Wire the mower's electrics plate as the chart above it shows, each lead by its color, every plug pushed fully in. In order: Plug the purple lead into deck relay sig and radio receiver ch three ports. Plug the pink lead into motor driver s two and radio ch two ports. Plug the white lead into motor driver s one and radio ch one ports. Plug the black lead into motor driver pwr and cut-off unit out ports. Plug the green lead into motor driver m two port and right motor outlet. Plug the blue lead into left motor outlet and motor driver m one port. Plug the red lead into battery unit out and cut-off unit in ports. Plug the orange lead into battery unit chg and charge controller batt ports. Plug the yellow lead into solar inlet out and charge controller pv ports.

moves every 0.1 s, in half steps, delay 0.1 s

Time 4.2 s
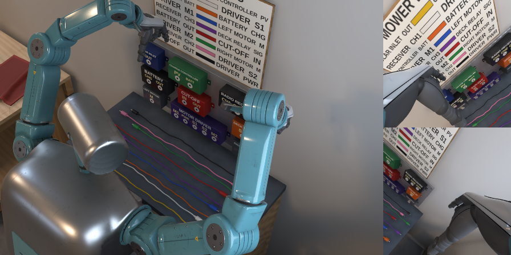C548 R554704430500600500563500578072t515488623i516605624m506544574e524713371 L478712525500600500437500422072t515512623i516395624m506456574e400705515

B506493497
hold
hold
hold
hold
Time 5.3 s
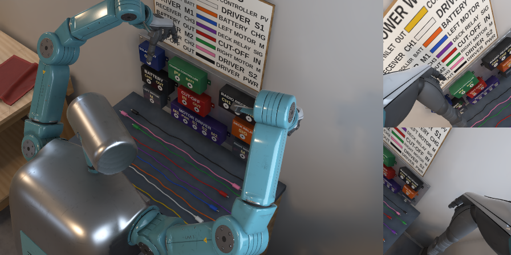C548 R557704429500600500564500577072t515488623i516605624m506544574e529713370 L482712525500600500437500423072t515512623i516395624m506456574e408705515

Re504494489 Le494490505
Re504492487 L500500500e492488506
R500502500e504492487 Le492488506
Re505492485 Le492486506
Re505490483 Le489484507
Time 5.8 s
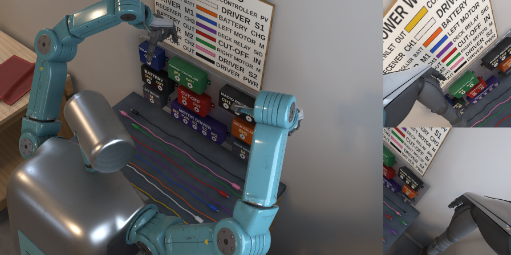C548 R558704429500600500564500577072t515488623i516605624m506544574e530711368 L482712525500600500437500423072t515512623i516395624m506456574e406703516

Re504488480 L500502500e489480507
R500502500e504486480 Le487478509
Re504486480 Le487478507
Re504484480 Le487476507
Re505484478 Le487474509
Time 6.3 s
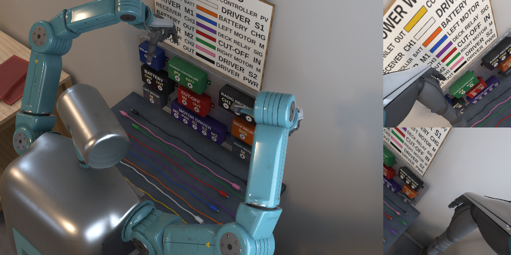C548 R557704429500600500564500577072t515488623i516605624m506544574e531708363 L482712525500600500437500423072t515512623i516395624m506456574e403697518

Re505482478 Le487472509
Re505482478 Le487472507
Re504482480 Le487472507
Re504482480 Le489472507
Re504482480 Le490472505
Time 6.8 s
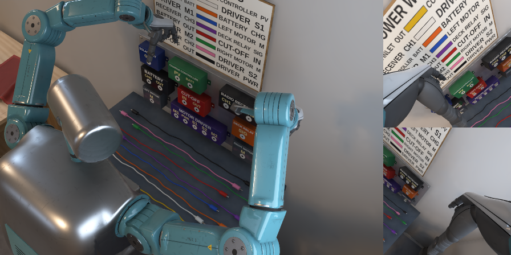C548 R558704429500600500564500577072t515488623i516605624m506544574e532703357 L482712525500600500437500423072t515512623i516395624m506456574e400690520

Re503482482 Le490472505
Re503482484 Le492472506
R500500500e503482484 Le492472506
Re503482484 Le492472504
Re502482486 Le492472504
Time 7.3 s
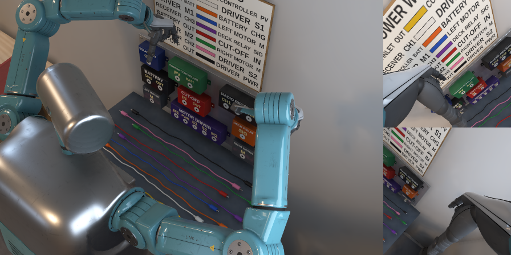C548 R557704429500600500564500577072t515488623i516605624m506544574e533698352 L482712525500600500437500423072t515512623i516395624m506456574e397682521

Re502482486 Le494472505
Re502482486 Le494472505
Re502482486 Le494472505
Re502482488 Le495472503
Re502484488 Le497472503
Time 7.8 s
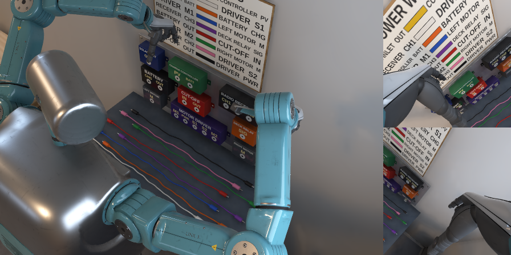C548 R557704429500600500564500577072t515488623i516605624m506544574e534693349 L482712525500600500437500423072t515512623i516395624m506456574e396675522

Re501482490 L500498500e497472503
R500498500e501482490 Le497472503
Re501484490 Le497474503
Re500486492 Le499476504
Re500488492 L500500500e499480504
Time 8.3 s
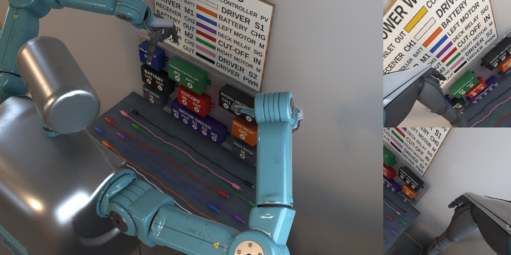C548 R557704429500600500564500577072t515488623i516605624m506544574e534688346 L482712525500600500437500423072t515512623i516395624m506456574e395667523

Re500490494 Le499484502
R500498500e499492496 Le499486502
Re501492498
hold
Re499496497 Le499494502
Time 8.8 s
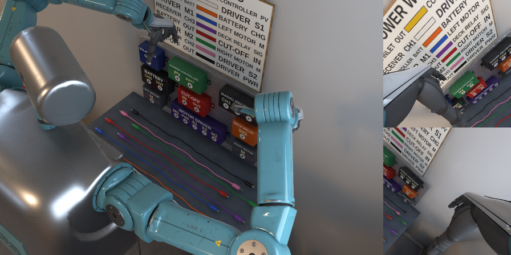C548 R557704429500600500564500577072t515488623i516605624m506544574e534686345 L482712525500600500437500423072t515512623i516395624m506456574e395663524

L500498500
hold
R498500499
hold
hold
hold
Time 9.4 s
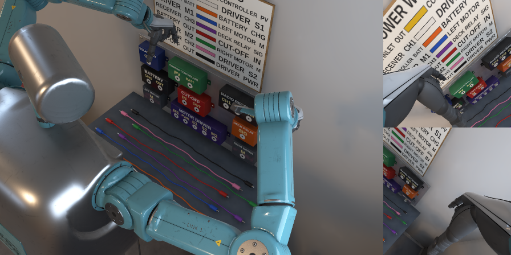C548 R557704429500600500564500577072t515488623i516605624m506544574e534685344 L482712525500600500437500423072t515512623i516395624m506456574e395662524

hold
R497500503503502503500
R495504509508504509500
R492506512512508514500
R488508517517510520500
R482510524520512525500
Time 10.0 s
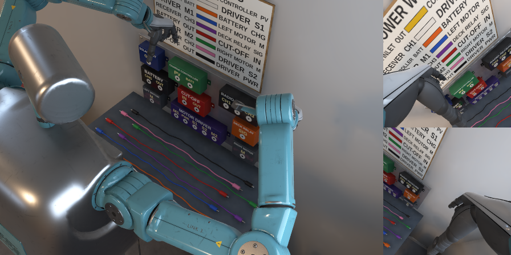C548 R556704431492599507567500574072t515488623i516605624m506544574e534686344 L482712525500600500437500423072t515512623i516395624m506456574e395662524

R478510529523516532500
R475508532527520540500e498512493
R474504536532524545500
R473500540534526552500
R472498542534528561500
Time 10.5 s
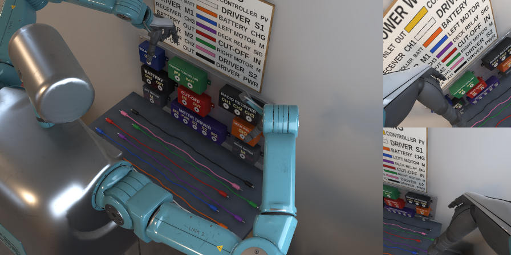C548 R548706441463586534578509562072t515488623i516605624m506544574e534690343 L482712525500600500437500423072t515512623i516395624m506456574e395662524

R474490542535530569500 L500500500
R476484543535532578500
R481478542535534584500
R487476542534534592500
R496474541531534602500e502540501 Le498500499
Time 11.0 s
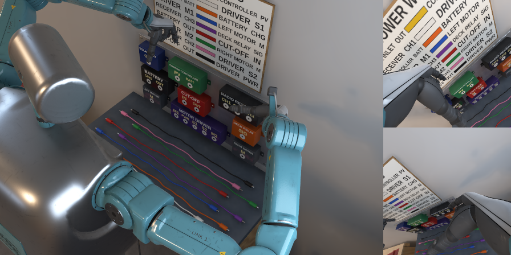C548 R540700454435531569574548548072t515488623i516605624m506544574e535698342 L482712525500600500437500423072t515512623i516395624m506456574e395662524

R505472537529534609500e503546503
R513470538530534625500e504546508
R525482533525530627500e503542509
R533492527521526628500e503540511
R538504526520522632500
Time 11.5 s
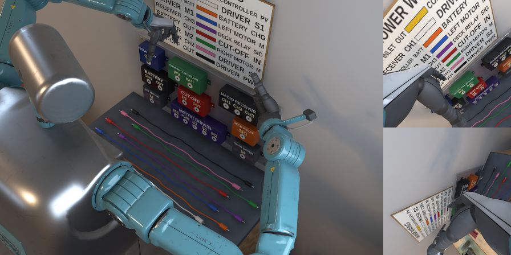C548 R545691464470454584510586551072t515488623i516605624m506544574e535708344 L482711525500600500437500423072t515512623i516395624m506456574e395662524

R542518526519518636500
R544532526518516638500
R540548527516514637500
R532562527514510636500
R523574528514508638500
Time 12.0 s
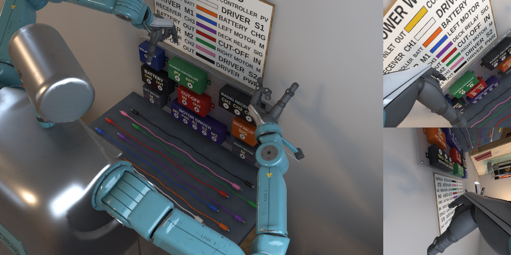C548 R559699471551456574433534566072t515488623i516605624m506544574e537719349 L482712525500600500437500423072t515512623i516395624m506456574e395662524

R513586531514510636500e504534526
R501594532513512634500e505532531
R491602531512514631500e503534532
R478618529510520629500e499538535
R470628524506528621500e496544541
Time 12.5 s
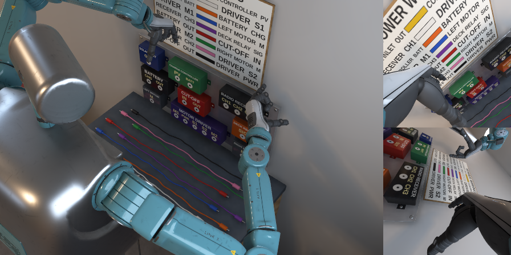C548 R561727479568533566458445572072t515488623i516605624m506544574e537729357 L482712525500600500437500423072t515512623i516395624m506456574e395662524

R464632516499536604500e489552541
R464632501490538579500
R465626485482538553500
R470628468472536535500e458568521
R478644456460534527500i506476513e449572516
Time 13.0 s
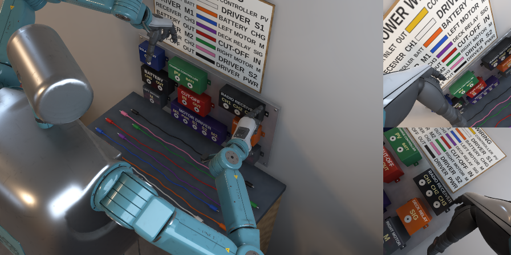C548 R550758479545576546528439574086t515488623i510633606m506544574e533743366 L482711524500600500437500423072t515512623i516395624m506456574e395662524

R507502504500498500500i507461525e503498499
R511482512506492495500i508441545e513484498
Ri508439535
Ri505448520
R505536497486500506500i505448519
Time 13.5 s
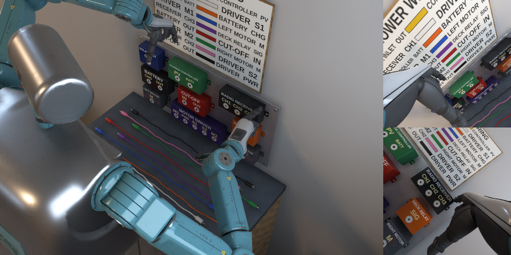C548 R549757478547575547532436570084t515488623i514629611m506544574e529748367 L482711525500600500437500423072t515512623i516395624m506456574e395662524

R506538495t500501500i505456518 Lt500499500i500505501
R503536490t500506502i503472515 Lt500494501i500511501
R498534485t500511501i501476513 Lt500489501i500516498
R492530470t500514501i501477513 Lt500486500i500514494
R488522457t500512498 Lt500487496i500513486
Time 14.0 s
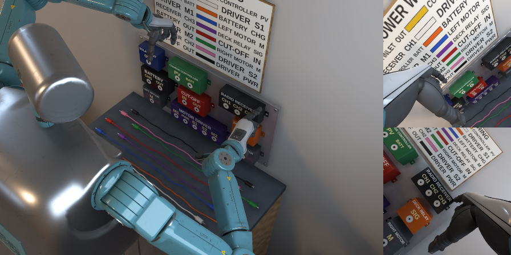C548 R549757477546576546533437570077t515495625i514631609m506544574e529748366 L482712525500600500437500423057t515504624i516409624m506456574e395662524

R489516455t500509494 Lt500488490i501512485
R494496471t500510487i501487506 Lt501487484i501511489
R496494486t501511484 Lt500490486i501510495
Rt501509487 Lt501488491i501509499
Rt502511493 Lt500489496i500505500
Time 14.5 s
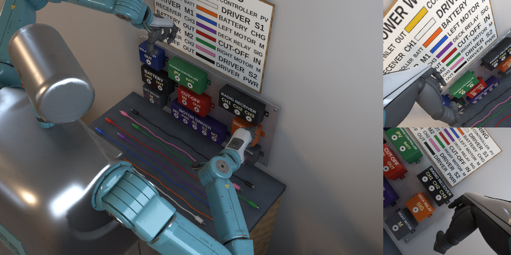C548 R546759469544579542534441573045t515514611i515603625m506544574e529744359 L482712525500600500437500423028t516485609i517427608m506456574e395662524

Rt502514497 Lt501490499i500505500
Rt500506498i500492502m500500499 Lt500494500i500501500
Rt499498499i500499500m500499500 Lt500498498i501507497m500500498
Rt500500499i500495500 Lt500503500i500503500m500500501
Rt501504501i500495499 Lt500499500m500500501
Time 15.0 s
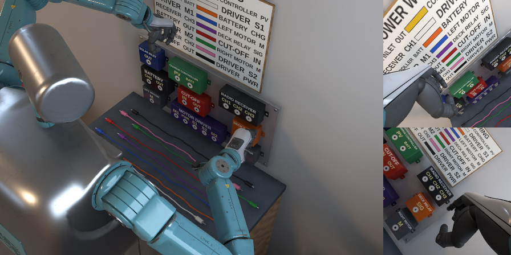C548 R547759469544579542534442574032t517523606i516596627m506543574e530744359 L482712525500600500437500423013t517474606i518435607m506456573e395662524

Rt501505500 Lt501497501m500500501
Rt501505500m500501500
Rt500503500i500495491 L500500500t501495498i501506498m500500499
Ri500491485 Lt500499500i500501500m500499500
R500500500t499498500i500489483 Lm500500501
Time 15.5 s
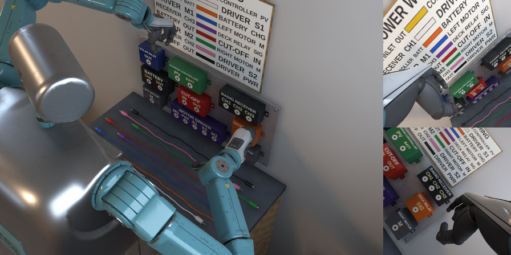C548 R547759469544579542534442574022t518528606i516586622m506544574e530744359 L482712525500600500437500423009t518471606i518437607m506457574e395662524

Rt500498500i501490488 Lm500500501
Ri501490495
Ri501490499 Li500499500
hold
Ri501495500
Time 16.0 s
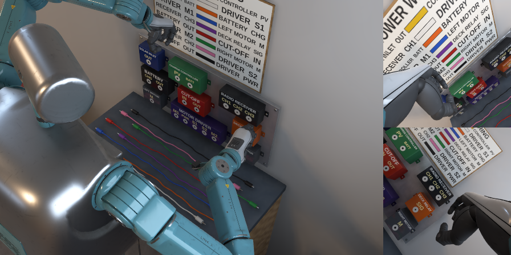C548 R547759469544579542534442574015t518527607i517570608m506544574e530744359 L482711525500600500437500423010t517471607i518436608m506456575e395662524

Ri501496500
Rt500501500
Rt499501499i500497499
R500502500t500499500i500499500 L497506501
R499508496497502501500t500502499i500497499 L489522507497504497500
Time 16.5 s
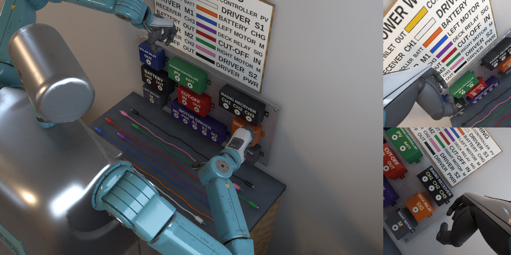C548 R547759469544579542534442574012t517528606i518565608m506544574e530744359 L482712525500600500437500423010t517471607i518435608m506456575e395662524

R498520493493504502500t501510497i502490496m500500497 L477544514494510492500
R495534490486506504500t500502500i499500500m500499500 L461576524492516485500
R493546483484510505500i499503501 L453600531491520482500
R492558479479512506500m500500502 L451614529491522482500e416578535
R491568476477512507500 L455616524492522485500
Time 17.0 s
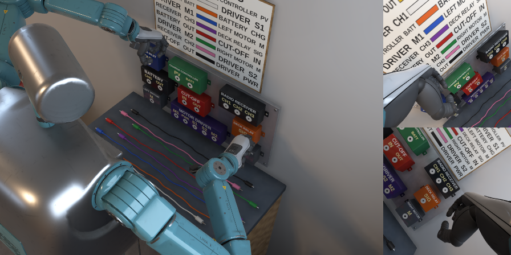C548 R546768466544584531540450577007t518531606i518563607m506543574e529745359 L474730530511599493427503431010t517471607i518435608m506456575e382673531

R491570474474514509500 L459618517495518488500
R491570474474514509500e493520517 L463620512499514491500
R493568475474514509500 L467622506504510495500
R493570475474514509500 L468622501508506500500e488560505
R491570474476514509500 L470616497513500506500
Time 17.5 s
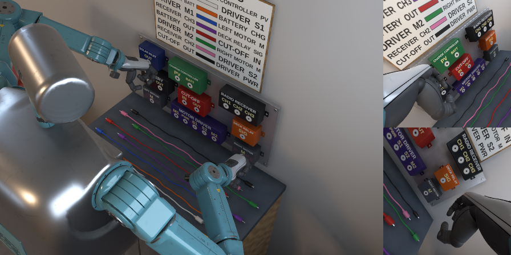C548 R543787458540592505553472580010t517529606i517565608m506544575e526751363 L464762533517598491419509442010t517471607i518435608m506456575e367694535

R491570474476514509500 L469612492517494514500
R493566477477512507500 L465608491523488520500
R493564481479510506500 L460604494528482525500e548554500
R495560484484508505500 L453596496530476530500
R497552489490506505500 L450590499531474535500
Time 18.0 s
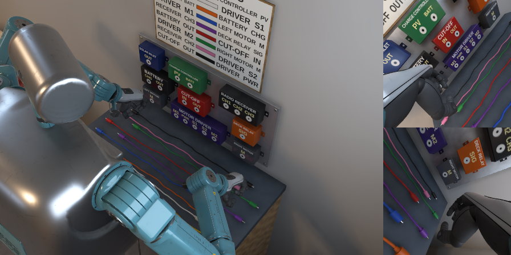C548 R541805451533593482563493577010t517529606i517565608m506544575e521757367 L453792532500599510424507436010t517471607i518435608m506456575e373710536

R497542495495504503500 L451582502527476534500
R501532498 L459572504521482527500e553548485
R500522500 L474562502514488517500e538538487
R500514500 L487550502e524530489
R500508500 L496532501503498503500
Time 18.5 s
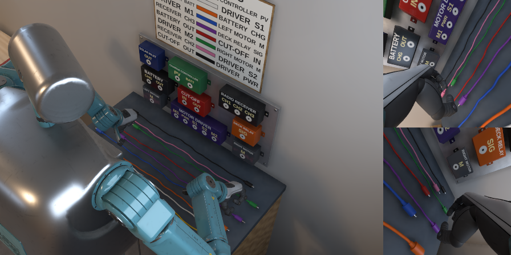C548 R541814449531593478565496576010t517529606i517565608m506544575e518760369 L442811533474593526435503424010t517471607i518435608m506456575e387723533

R500504500 L500518500
R500502500 L502510501500500500500
R500502500
hold
L500500500
hold
